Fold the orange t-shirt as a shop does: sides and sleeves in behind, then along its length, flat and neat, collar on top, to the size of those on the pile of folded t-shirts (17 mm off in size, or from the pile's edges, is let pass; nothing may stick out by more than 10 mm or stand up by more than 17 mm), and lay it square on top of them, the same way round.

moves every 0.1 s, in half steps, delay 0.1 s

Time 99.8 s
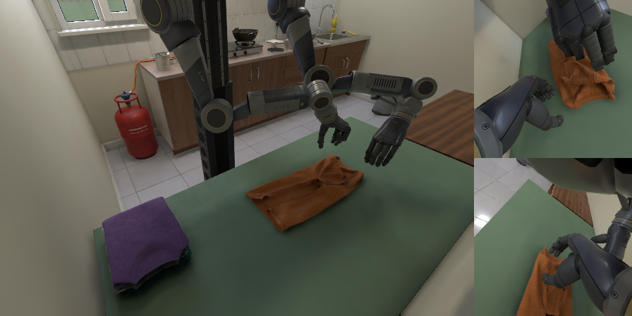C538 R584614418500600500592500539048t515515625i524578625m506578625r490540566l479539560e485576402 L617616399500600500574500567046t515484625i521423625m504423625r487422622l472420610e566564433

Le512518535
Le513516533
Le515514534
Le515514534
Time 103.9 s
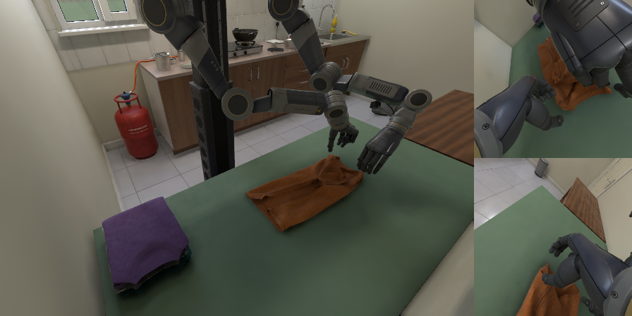C538 R597624427501600500583499556047t515515625i524578625m506578625r490540566l478539560e499567403 L614625399500600500583500555046t515484625i521423625m504423625r487422622l472420610e585569463

R500520500501500499500 L497520500
R500520500 L497518500
R500520500501500499500 L497518500
R500520500 L494518500501500499500
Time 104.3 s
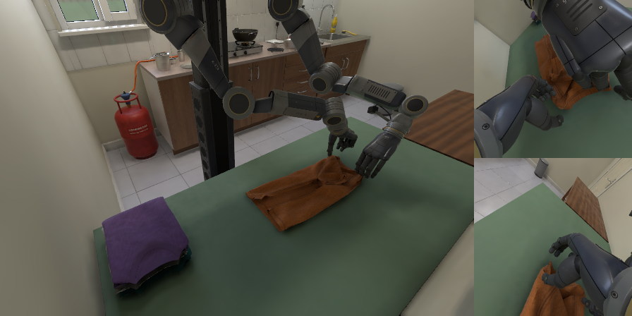C538 R597629427501600501583498556047t515515625i524578625m506578625r490540566l478539560e500567404 L614630399501600500583499555046t515484625i521423625m504423625r487422622l472420610e584569463

R499518501500500497500 L494516500
R499516501 L496514502
R497512500 L497508500
R497506500 L499504499
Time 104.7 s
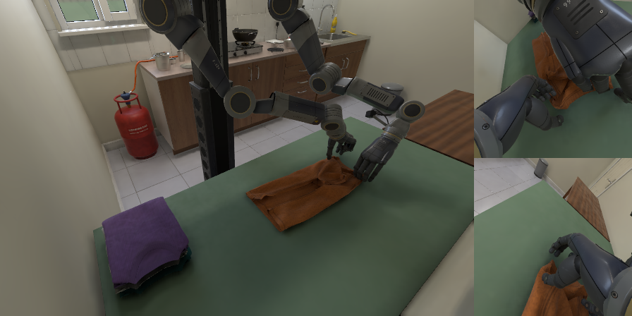C538 R598634427503600501583497556047t515515625i524578625m506578625r490540566l478539560e501567405 L614633399501600501583498555046t515484625i521423625m504423625r487422622l472420610e584569462

hold
Rt500501499
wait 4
R496498499t499501500
hold
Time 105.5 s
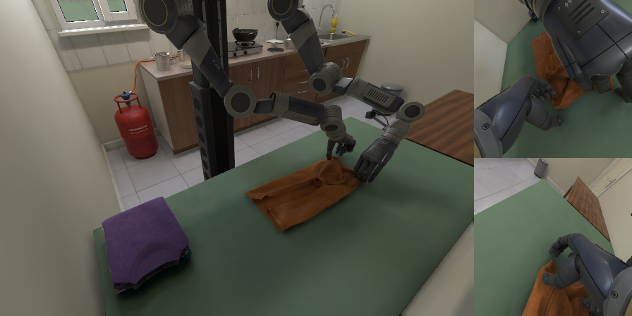C538 R598634427503600501583497556047t515516624i524578625m506578625r490540566l478539560e501567406 L614634399501600501583499555046t515484625i521423625m504423625r487422622l472420610e584569462

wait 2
Rt500500501
hold
L497500503
R497500500
Rt500499500 L497500500
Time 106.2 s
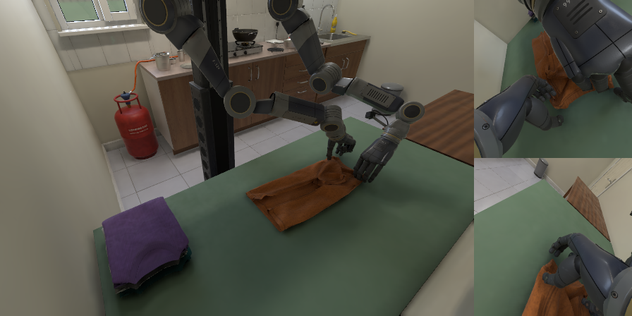C538 R598634427503600501583497556046t515517625i524578625m506578625r490540566l478539560e501567406 L614634399501600501583499555046t515484625i521423625m504423625r487422622l472420610e584569462

L497500500
hold
R497500500
L497500500
hold
R497500500t500499499
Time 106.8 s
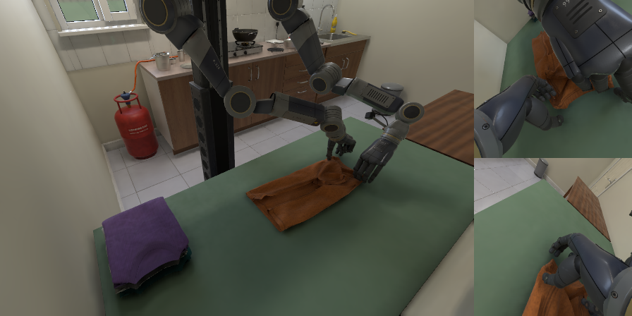C538 R598635427503600501583497556046t515516625i524578625m506578625r490540566l478539560e501567406 L614635399501600501583499555046t515484625i521423625m504423625r487422622l472420610e584569462

L497500500
hold
R497500500
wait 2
R497500500501500499500t500500501 L499500501
L499502501
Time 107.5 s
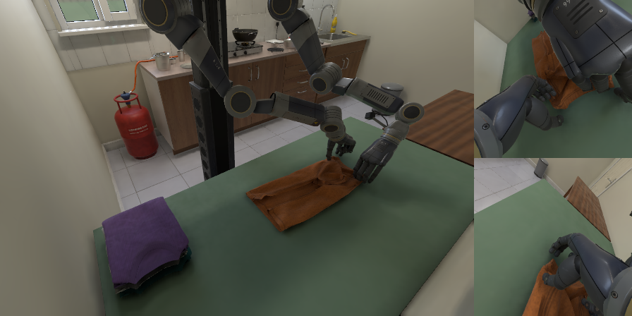C538 R598635427503600502583497556047t515516624i524578625m506578625r490540566l478539560e501567406 L614635399501600501583499555046t515484625i521423625m504423625r487422622l472420610e584569462

R496502502 L497502500m501500500
R495504503 L497502500501498499500
R495504503
R493504505 Lm500499501
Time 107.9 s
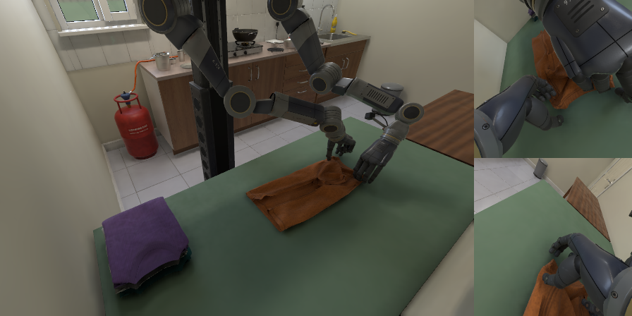C538 R598635427503600502583496556047t514516625i524578625m506578625r490540566l478539560e501567406 L614635399501600501583498556046t515484625i521423625m505423625r487422622l472420610e584569462

R492504506t501501500
R492504506t502501500 L500502500
R492502506 Li499499501
R492502509t503500500 L500502497
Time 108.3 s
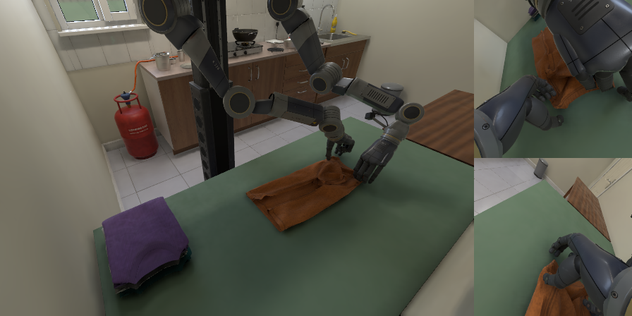C538 R597635428503600502583496556046t513516624i524578625m506578625r490540566l478539560e500567406 L614635399501600501583498556046t515484625i521423625m505423625r487422622l472420610e584569462

R492502509t503500500 L500502497i499500500m499499500
R492502509t503500500 L501502496
R492502509t503500500 L501502496
R492500509 L501502496
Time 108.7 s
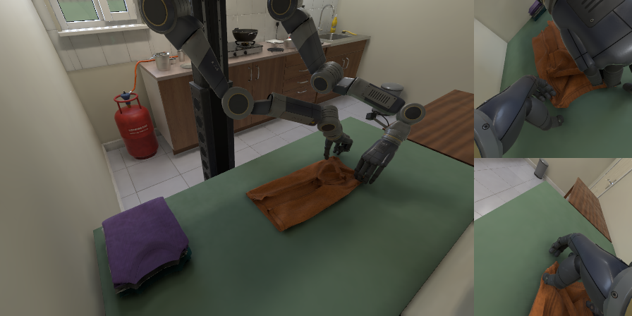C538 R596635429503600502583497556046t515517624i524578625m506578625r490540566l478539560e499568406 L614635398501600501583498556046t515484625i521422626m504422625r487422622l472420610e585568461

R492500509 L501502496
R493500507 L501502496m500500501
R495498506501502499500t499500500 L501502496
hold
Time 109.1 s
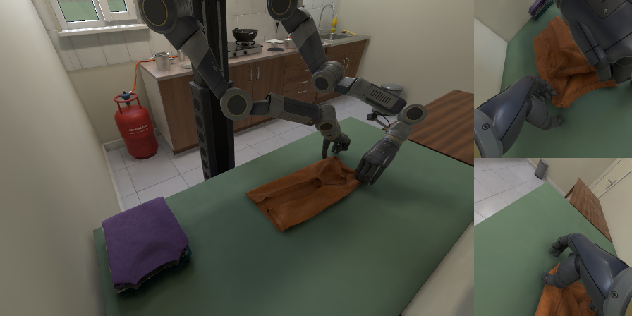C538 R595636431503600502583496556046t517516624i524578625m506578625r490540566l478539560e498569407 L615635397501600501583498556046t515484625i521423625m504423625r487422622l472420610e585567460

R497498500500500500500t498500500
Rt499500500 L500502500
Lm499499500
hold
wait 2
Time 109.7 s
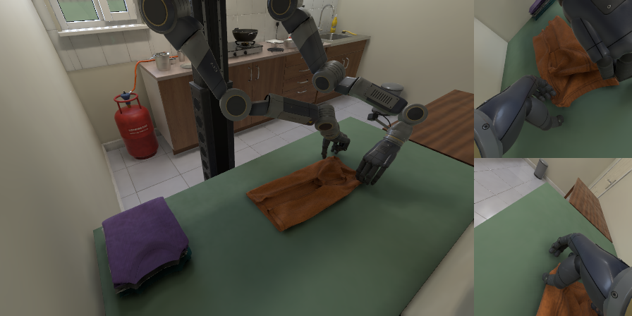C538 R595636431503600502583496556046t515516624i524578625m506578625r490540566l478539560e498569407 L615635397501600501583498556046t515484625i521422626m503422625r487422622l472420610e586567459

R497494500
R497490500 Li500501500
R497486500499500501500
R499480501497500503500 L497500500500500500500m501500500
